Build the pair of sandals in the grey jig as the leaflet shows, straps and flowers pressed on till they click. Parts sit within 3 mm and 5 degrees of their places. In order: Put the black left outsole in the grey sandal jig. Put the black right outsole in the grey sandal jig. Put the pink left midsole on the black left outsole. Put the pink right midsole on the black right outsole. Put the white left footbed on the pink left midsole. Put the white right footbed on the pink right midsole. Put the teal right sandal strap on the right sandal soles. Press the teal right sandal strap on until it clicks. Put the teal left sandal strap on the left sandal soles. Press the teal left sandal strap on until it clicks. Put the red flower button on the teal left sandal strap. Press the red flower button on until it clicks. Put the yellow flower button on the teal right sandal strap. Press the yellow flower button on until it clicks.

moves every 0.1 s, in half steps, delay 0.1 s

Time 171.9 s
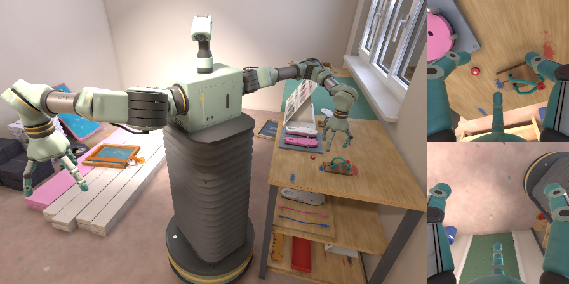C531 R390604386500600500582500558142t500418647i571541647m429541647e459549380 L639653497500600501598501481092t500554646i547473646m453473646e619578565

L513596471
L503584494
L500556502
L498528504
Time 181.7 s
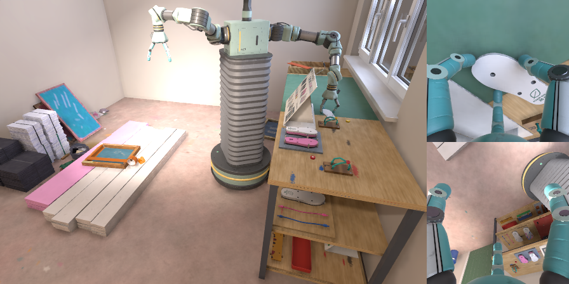C531 R419575642500600500598500521142t500418647i571541647m429541647e480520609 L690669637500600500589500453075t500543647i540477647m459476647e697564690

L498438501
L497412495
L491394484
L480400452
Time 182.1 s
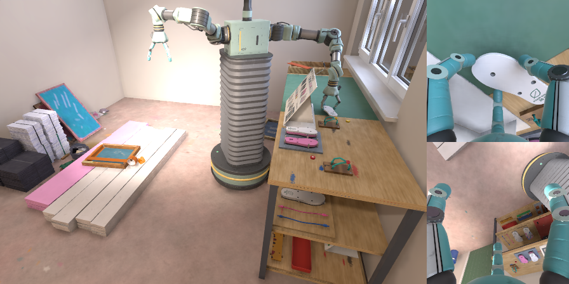C531 R420575642500600500598500521142t500418647i571541647m429541647e480520609 L690661637500600500589500454075t500543647i540477647m460477647e698559693

L466424418
L457456389
L451480374e455496374
L449492371
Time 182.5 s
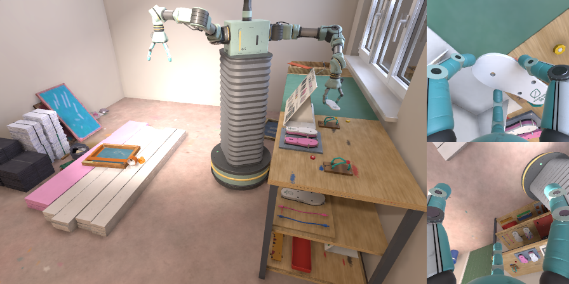C531 R419575642500600500598500521142t500418647i571541647m429541647e480520609 L686647626500600500589500453075t500543647i540477647m460477647e697554687

L449496371
L452496376
L455496386
L462496407
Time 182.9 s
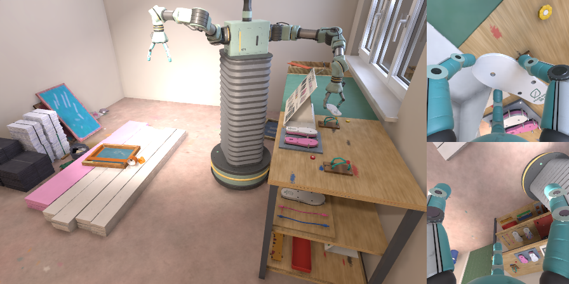C531 R419575642500600500598500521142t500418647i571541647m429541647e480520610 L678647604500600501589500454075t500543647i540477647m460477647e687555666

L472498433i496502499
L484498463
hold
L499498498
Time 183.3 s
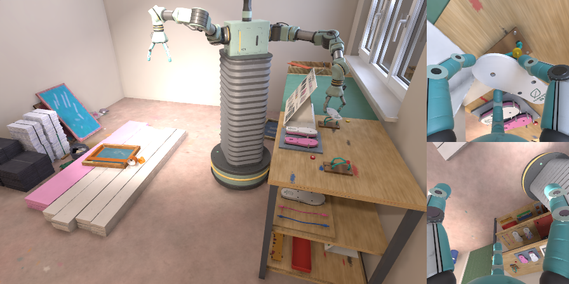C531 R419575642500600500598500521142t500418647i571541647m429541647e480520610 L673647591500600501589500453074t500543647i540477646m460477647e679558655

Li497501500
hold
hold
hold
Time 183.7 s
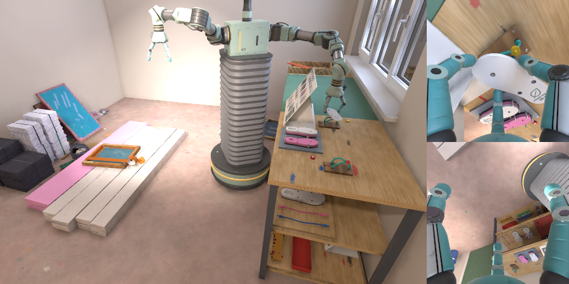C531 R419575642500600500598500521142t500418647i571541647m429541647e480520610 L673647590500600500589500454074t500543647i540477646m460477647e678558654

hold
L500496504
Li497502500
hold
hold
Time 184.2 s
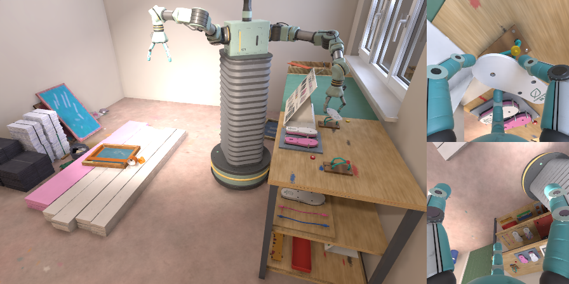C531 R419575642500600500598500521142t500418647i571541647m429541647e480520610 L673647590500600500589500453074t500543647i540477646m460477647e678558654

hold
B501498501
B507493504
B516484509
B525475514
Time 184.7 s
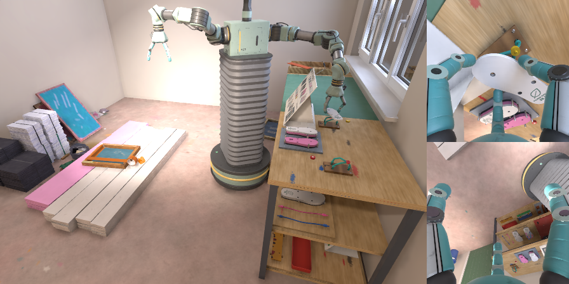C531 R419575640500600500598500521142t500418647i571541647m429541647e480520608 L673646590500600500589500454074t500543647i540477647m460477647e678558654

B532467519
Lm503501499 B539460522
B544455524
B547453526
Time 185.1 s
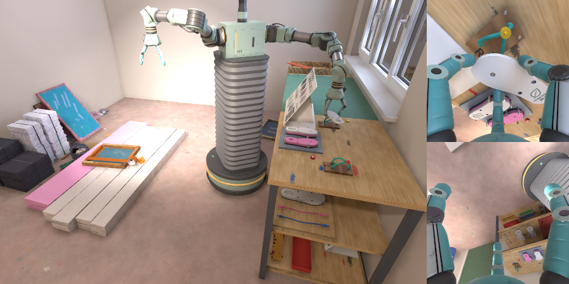C531 R412575615500600500596500527142t500418647i571541647m429541647e476521590 L668647579500600500591500459074t500543647i540477647m460477647e671558644

Li496502500 B548452528
B548452528
L502498506 B547454526
B543457524
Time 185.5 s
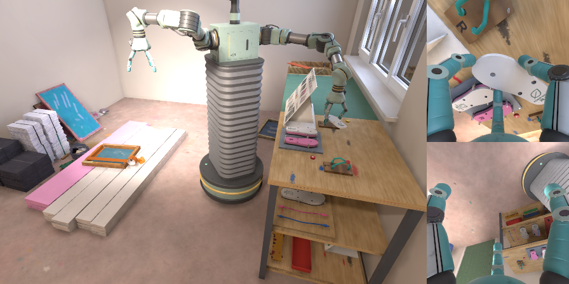C531 R405575580500600500594500534142t500418647i571541647m429541647e470520560 L663647565500600500594500466074t500543647i540477647m460477646e661558631

B538462521
B531468518
B523476513
B514485509
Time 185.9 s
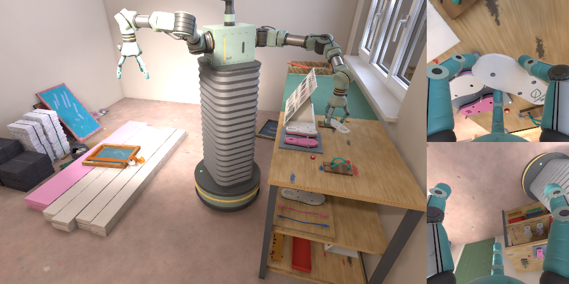C531 R401576553500600501592500540142t500418647i571541647m429541647e468520536 L660647553500600501596500472074t500543647i540477647m460477646e654558619

B506494504
hold
hold
hold
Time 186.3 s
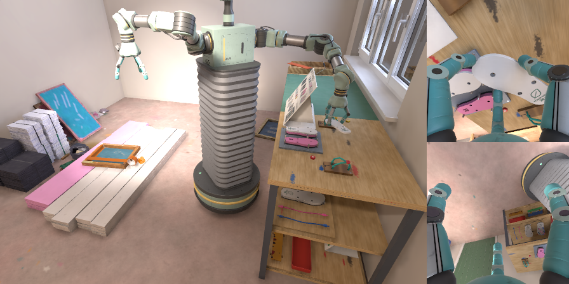C531 R401575550500600500591500541142t500418647i571541647m429541647e467520531 L660647552500600500596500473074t500543647i540477647m460477646e653558616

hold
hold
hold
hold
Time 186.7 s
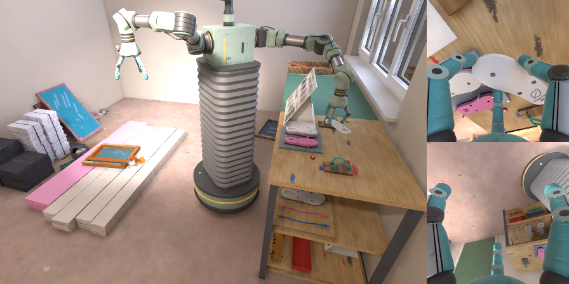C531 R401575549500600500591500541142t500418647i571541647m429541647e468520531 L660647551500600500596500473074t500543647i539477647m460477646e652558616

hold
Lm502500500
hold
hold
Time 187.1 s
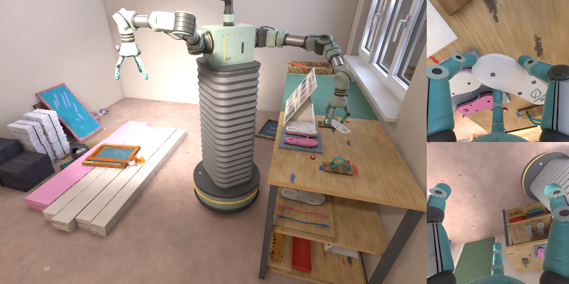C531 R401575550500600500591500541142t500418647i571541647m429541647e467520531 L660647552500600500596500473074t500543647i539477647m460477646e652558616

Lm502501500
L498498501500502500500i497502499
L491496499500512500500
L483496493500526500500
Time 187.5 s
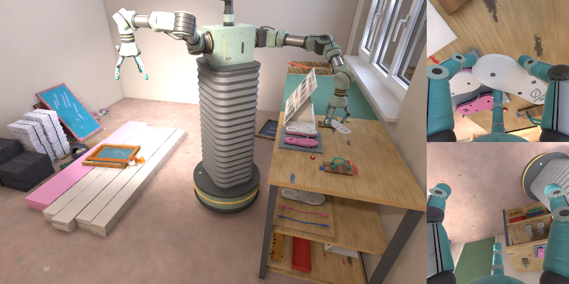C531 R401575550500600500591500541142t500418647i571541647m429541647e468520531 L660647552500600500596500472074t500543647i539478647m460477646e652558616

L470496484500546500500
L459498475500564500500
L450498467500576500500
L445498465500584500500
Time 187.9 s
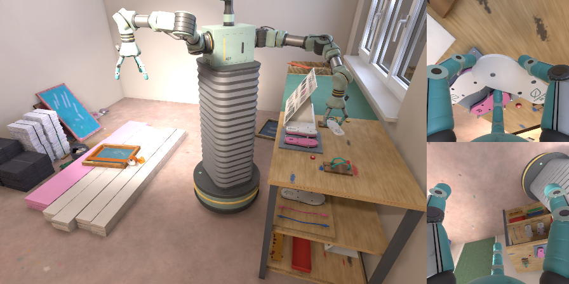C531 R401575550500600500591500541142t500418647i571541647m429541647e468520531 L655647549500600501585500448074t500543647i539478646m460477646e651558613

L443496465498586501500
L443496465498588501500
L443496465498588501500
L443498465500588500500
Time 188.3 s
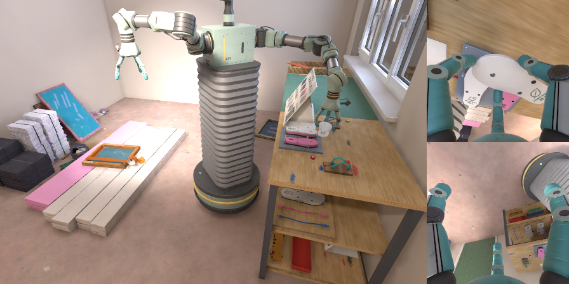C531 R401575550500600500591500541142t500418647i571541647m429541647e468520531 L646647542500600500550500414074t500543647i539478646m460477646e647557607

L443498465500588500500
L443498465500588500500
L445498465498588501500
L445498464498588501500
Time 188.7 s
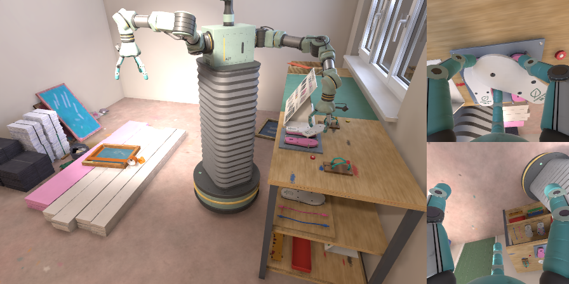C531 R401575550500600500591500541142t500418647i571541647m429541647e468520531 L637647536500600500502500400074t500543647i539478646m460477646e642557601

L445498465498588501500
L446500466500586500500
L449514470500580500500
L454530474500570500500
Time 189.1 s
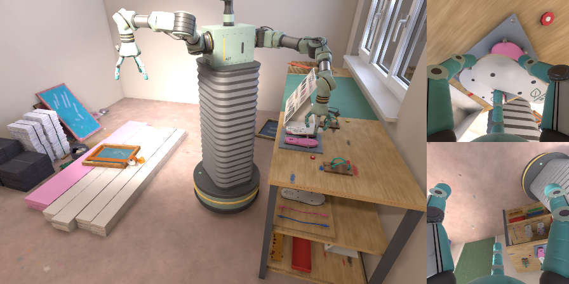C531 R401575550500600500591500541142t500418647i571541647m429541647e467520531 L628647529500600500454500411074t500543647i539478646m460477646e636558594

L470540484500546500500
L485542492498524501500
L498528499
hold
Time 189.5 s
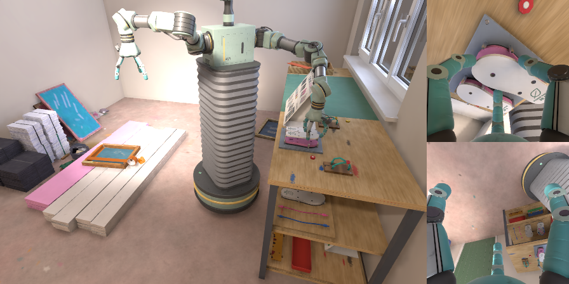C531 R401575549500600500591500541142t500418647i571541647m429541647e467520531 L623654526500600500432500426074t500543647i539478646m460477646e630563590

L501502504
L499498504500500500500
Li497501500
hold
hold
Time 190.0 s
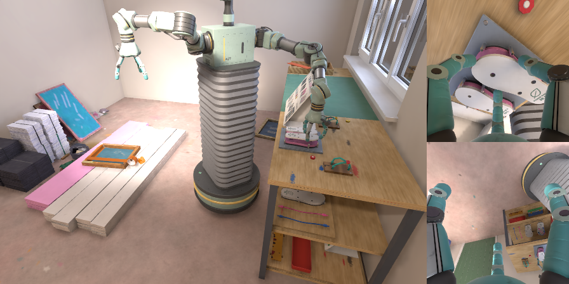C531 R401575550500600500591500541142t500418647i571541647m429541647e467520531 L623655526500600500432500427074t500543647i539477646m460477646e630564590

L507498508498502492500
L510500512496504487500
L508506512496504487500
L502514508i497502500
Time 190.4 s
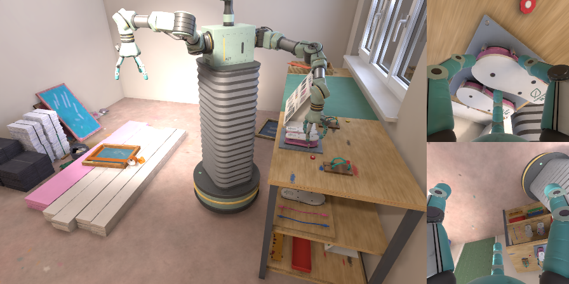C531 R401575550500600500591500541142t500418647i571541647m429541647e467520531 L623655527503600499431501427074t500543647i539477646m460477646e630563590

L497516505
L495518504501500502500
L497520505502500508500
L499522504504500513500t500499500i498502500
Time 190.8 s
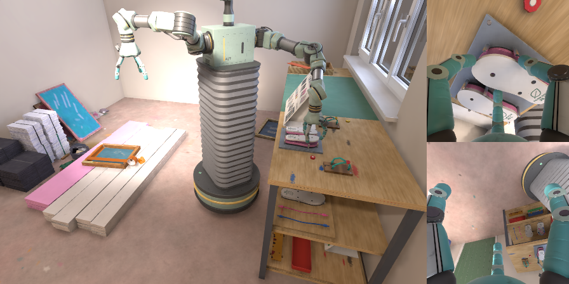C531 R401575550500600500591500541142t500418647i571541647m429541647e467520531 L624658527506600498431503428074t500543647i539477647m460477646e630564590

L501514504504500513500i499501500m501500500
Lt500501500i501500500m499500500
Lt500502500i502499500m498499500
Lt500504500i503498500m497498500
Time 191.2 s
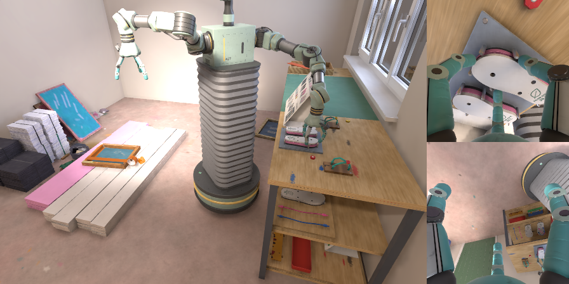C531 R401575550500600500591500541142t500418647i571541647m429541647e468520531 L623661527500600501431500428075t500544647i540477647m460477647e629568590

Lt500505500i504497500m496497500
L501496504t500507500i504497500m496497500
Lm497499500
hold
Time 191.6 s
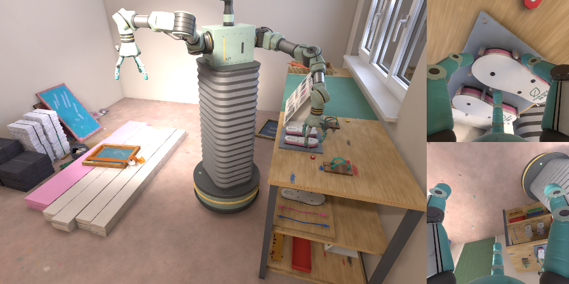C531 R401575550500600500591500541142t500418647i571541647m429541647e467520531 L623661527499600501431500428085t500549647i544475647m456474647e629568590

hold
L501478504
L504458505500498500500t500496500i497502500m504502500
L516430510499492498500t500488500i490506500m511506500
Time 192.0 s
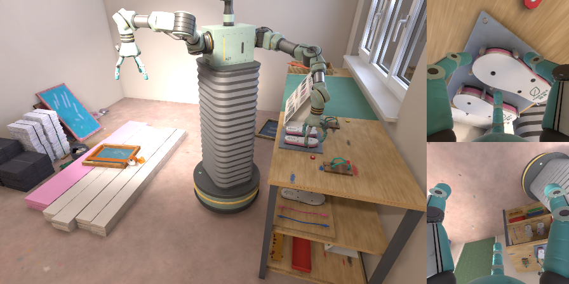C531 R401575550500600500591500541142t500418647i571541647m429541647e467520531 L623660527499600500431500428088t500552647i545474647m455474647e629568590

L536420520499484498500i490506500
L567430536499472498500t500488500i490506500m511506500
L597456550500460500500t500487500i490506500m511506500
L614480559500452500500t500487500i489506500m511506500
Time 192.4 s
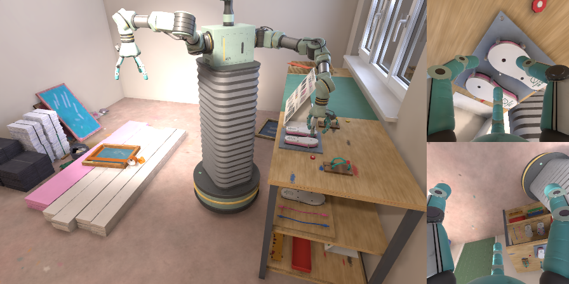C531 R401575550500600500591500541142t500418647i571541647m429541647e468520531 L630648530500600500438500421061t500538647i534480647m466481647e635559593

L621492561500448500500t500494500i490506500m509505500
L619496566500446500500t500495500i495503500m505502500
L615496574500446500500t500497499i499501499m501501499
L606498587500446500500t500494499i497502499m503502499
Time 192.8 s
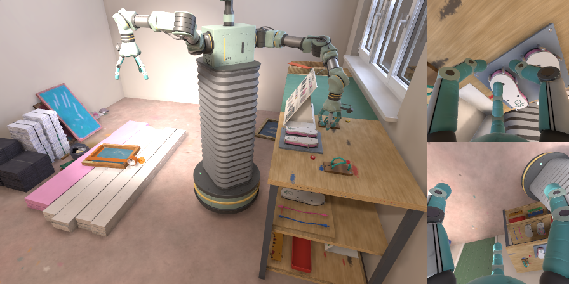C531 R401575550500600500591500541142t500418647i571541647m429541647e468520531 L650647540500600500464500407039t500527647i524486647m476486647e644558603

L598498595500446500500t500499500i498501500m501501500
L587498605500446500500
L578498612500446500500e545488587
L568498619500446500500t500501500
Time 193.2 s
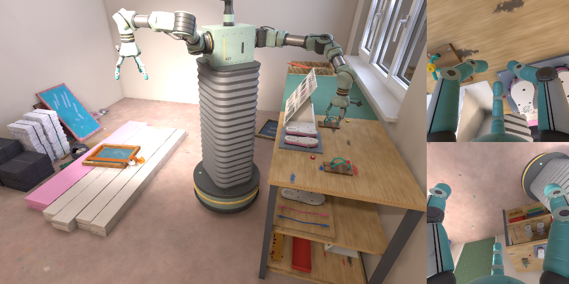C531 R401575550500600500591500541142t500418647i571541647m429541647e467520531 L666647556500600500495500400036t500525647i522487647m477487646e653557617

L560496622500446500500
L553496620500450500500
L549496611500454500500
L538498591500464500500
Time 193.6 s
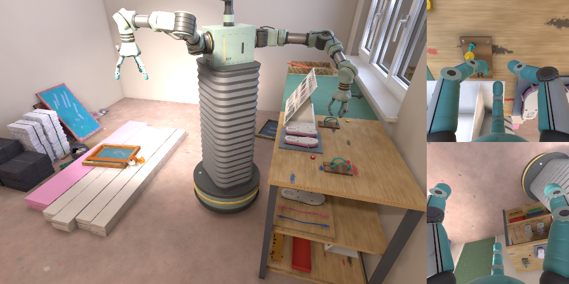C531 R401575550500600500591500541142t500418647i571541647m429541647e468520531 L676647575500600500525500403036t500526647i522487647m477487646e660555634

L528498565500474500500
L515498535500484500500
L505498517
hold
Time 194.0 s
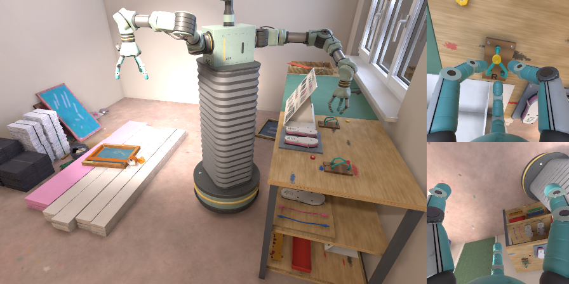C531 R402575550500600500591500541142t500418647i571541647m429541647e468520531 L681647586500600500539500408036t500526647i522487647m477487646e663554645

hold
L498496501
hold
L498504501
L500518500
L501534502
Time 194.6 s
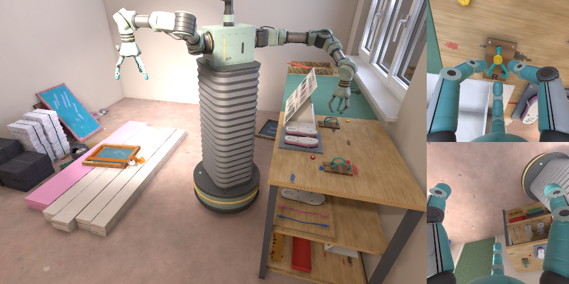C531 R401575550500600500591500541142t500418647i571541647m429541647e468520531 L681647586500600500540500408036t500526647i522487647m477487646e663555646

L502544501500502500500
L501546504t500495500i496503500m504502500
L501540502
L499528502t500495500i496503500m504502500
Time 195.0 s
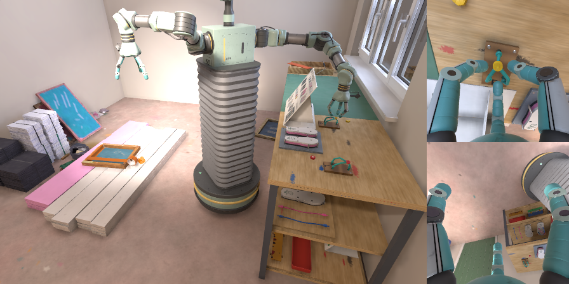C531 R401575550500600500591500541142t500418647i571541647m429541647e468520531 L682654586500600500539500408034t500525647i522487647m478487646e662558644

L498514501t500495500i495502500m504502500
Lt500495500i495502500m504502500
Lt500495500i495502500m504502500
L499498502t500495500i495503500m504503500
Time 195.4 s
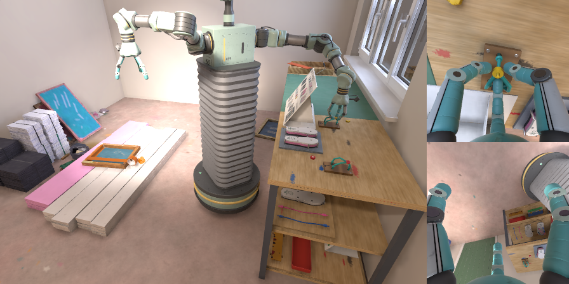C531 R401575550500600500591500541142t500418647i571541647m429541647e468520531 L682658586500600500539500408022t500518647i516491647m483490647e662561642

Lt500495500i495503500m504503500
Lt500496498i495503497m504503498
Lt500491495i488507492m512507493
Lt500485491i481511487m519511488
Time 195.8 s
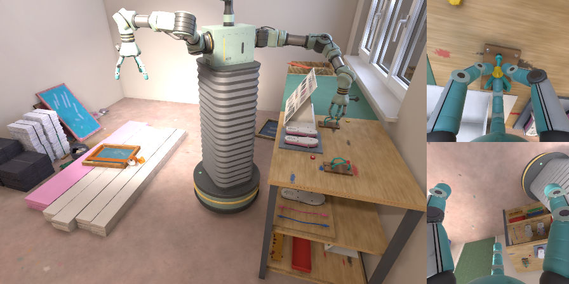C531 R401575550500600500591500541142t500418647i571541647m429541647e468520531 L682658586500600500539500408016t500515647i513492647m485491647e662561642

Lt500484491i481512487m519511488
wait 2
Lm518510489
hold
L498496501
hold
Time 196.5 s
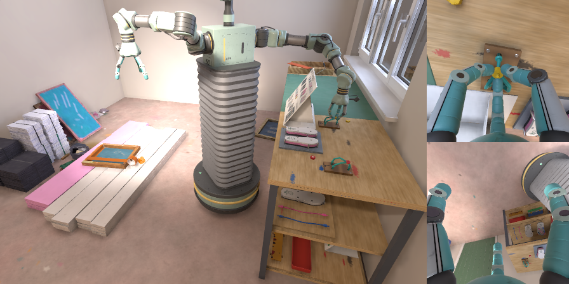C531 R401575550500600500591500541142t500418647i571541647m429541647e468520531 L682658586500600500539500408013t500514646i512492646m487492646e662561642

hold
L498488501
L498476501
L498462501
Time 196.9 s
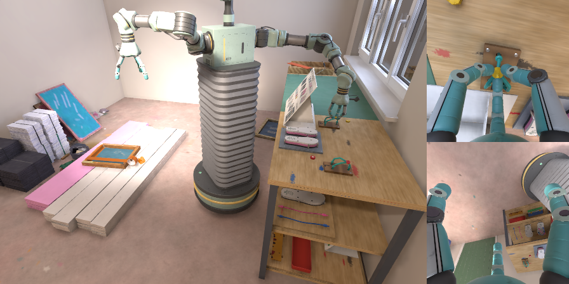C531 R401575550500600500591500541142t500418647i571541647m429541647e468520531 L681657586500600500539500408013t500514646i512492646m487492646e662560642

L500450500500502500500
L501432496500512500500
L505420488502526499500
L508432477502548499500
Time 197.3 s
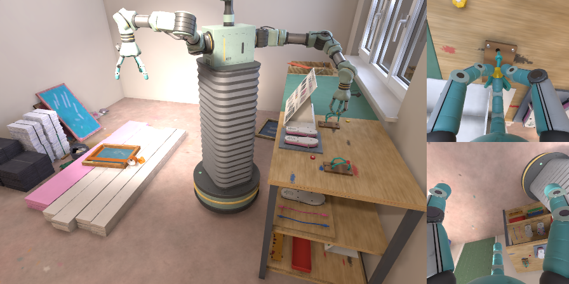C531 R402575550500600500591500541142t500418647i571541647m429541647e468520531 L682649585500600500536500407013t500514646i512492646m487492646e663557644

L511456467502566499500
L512480463500574500500i482513488
L514492462500572500500
L510496472500558500500
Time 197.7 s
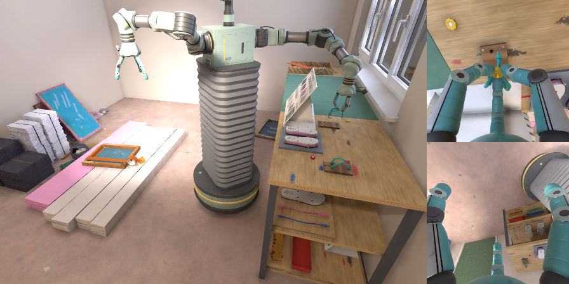C531 R401575550500600500591500541142t500418647i571541647m429541647e468520531 L684642580500600500501500400013t500514646i512492646m487492646e662553641

L507498481500544500500
L503498491
hold
hold
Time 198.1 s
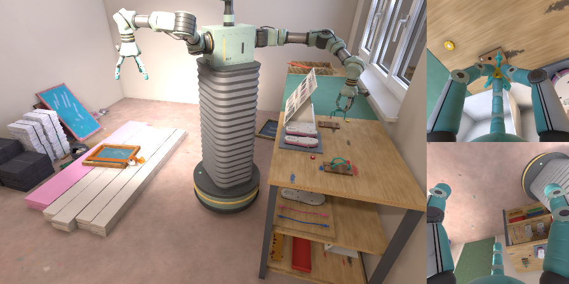C531 R401575550500600500591500541142t500418647i571541647m429541647e468520531 L685642576500600501477501403013t500514646i512492646m487492646e661554636

hold
hold
B502497502
B506492506
B511485511
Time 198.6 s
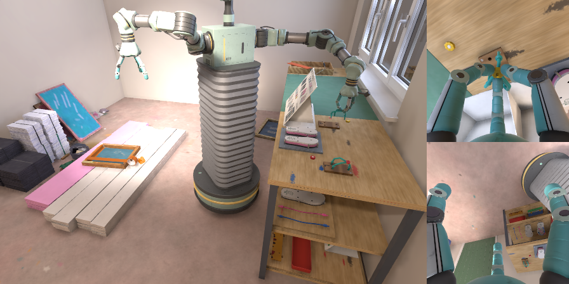C531 R402575549500600500591500541142t500418647i571541647m429541647e468520530 L685642576500600500477500403013t500514646i512492646m487492646e661554636

Li483514488 B515479516
B520473520
B524468524
B528463527
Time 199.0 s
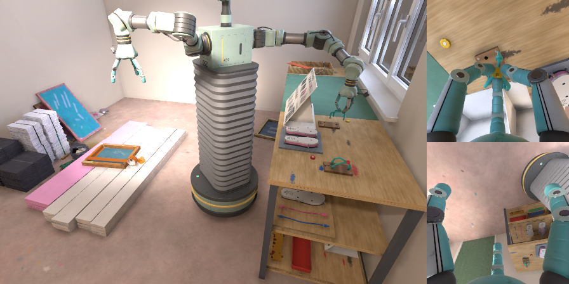C531 R401575533500600500589500545142t500418647i571541647m429541647e468521520 L683642574500600500482500402013t500514646i513493646m487492646e656554633

B531458531
L498496502 B534454534
B537450537
B540447540
